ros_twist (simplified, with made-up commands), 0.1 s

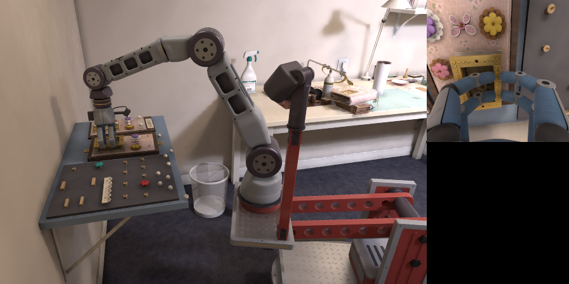R 872 34 856, -3 7 -100, -33 94 7, 6, tips 18 -11 131, 18 11 131, -18 11 131, -18 -11 131. Base. Camera 387 1019 1382, 9 -89 -44, -99 -11 0

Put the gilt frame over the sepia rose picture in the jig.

twist: {linear: {x: 0.003, y: -0.007, z: -0.009}, angular: {x: 0.10, y: -0.02, z: 0.05}}
gripper: {position: 0.000}
thumb: {thumb_x: 0.000, thumb_y: 0.000, thumb_z: 0.000}
index: {index_x: 0.000, index_y: 0.000, index_z: 0.000}
middle: {middle_x: 0.000, middle_y: 0.000, middle_z: 0.000}
ring: {ring_x: 0.000, ring_y: 0.000, ring_z: 0.000}
cmd_vel: {linear: {x: 0.000, y: 0.000}, angular: {z: 0.00}}
